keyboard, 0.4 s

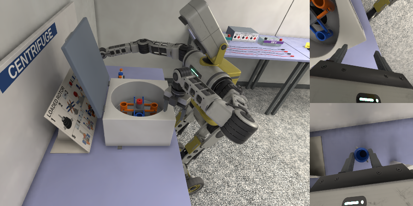R -394 765 1159, -46 88 -9, -20 0 98, 42. L 148 583 631, 0 100 0, 82 0 -58, 80. Base. Camera 1585, 7 64 76, 99 -10 0

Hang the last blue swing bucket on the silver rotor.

R> d15 r24 s10 e1 x8
